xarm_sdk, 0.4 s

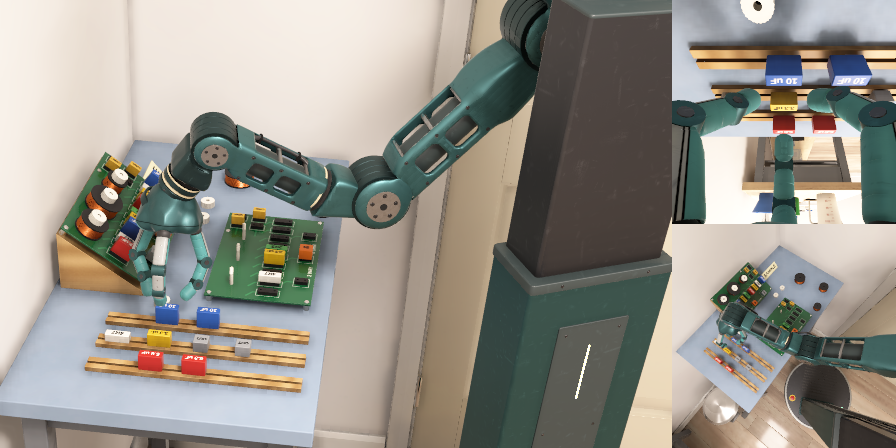R 119 546 74, -34 16 -93, -78 -59 19, 46, tips 0 -32 153, 27 16 152, -27 16 152. Base. Camera -1089 795 949, 79 -33 -52, -35 -93 7
arm.set_servo_cartesian([119.3, 545.8, 73.6, 168.6, 18.9, -56.6])
arm.set_gripper_position(266)
arm.move_thumb(0.0, -31.7, 152.6)
arm.move_index(27.2, 15.7, 152.4)
arm.move_middle(-27.0, 15.6, 152.2)
base.move(0.0, 0.0, 0.0)

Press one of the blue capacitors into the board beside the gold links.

arm.set_servo_cartesian([120.2, 545.8, 49.8, 168.6, 18.9, -56.6])
arm.set_gripper_position(267)
arm.move_thumb(0.0, -31.8, 152.7)
arm.move_index(26.8, 15.4, 152.5)
arm.move_middle(-26.8, 15.1, 151.8)
